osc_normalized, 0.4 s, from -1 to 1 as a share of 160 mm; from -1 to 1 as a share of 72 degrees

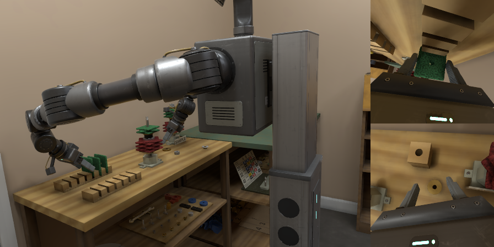R 587 -242 58, 54 19 -82, 33 -95 0, 68. L 638 226 57, -2 -71 -71, 100 -3 0, 72. Base. Camera -313 910 418, 55 -82 -19, -84 -55 -6

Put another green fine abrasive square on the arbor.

[0.000, 0.000, 0.000, 0.000, 0.000, 0.000, -0.24, -0.048, -0.092, 0.536, 0.015, -0.181, -0.125, -0.29, 0.000, 0.000, 0.000]
